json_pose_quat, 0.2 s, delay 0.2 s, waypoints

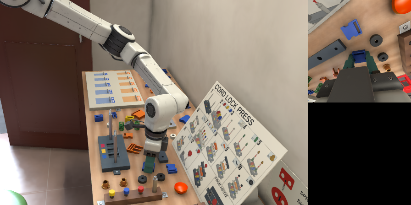R 712 -272 15, -9 3 -100, -34 -94 0, 37. Base. Camera 492 -1038 681, 25 85 -47, 97 -25 6
{"arm": {"position": [0.712, -0.272, 0.015], "rotation": [0.009, -0.983, 0.174, 0.049], "gripper": 0.037}, "base": [0.000, 0.000, 0.000]}

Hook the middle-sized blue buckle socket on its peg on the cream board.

{"arm": {"position": [0.712, -0.272, 0.045], "gripper": 0.032}}
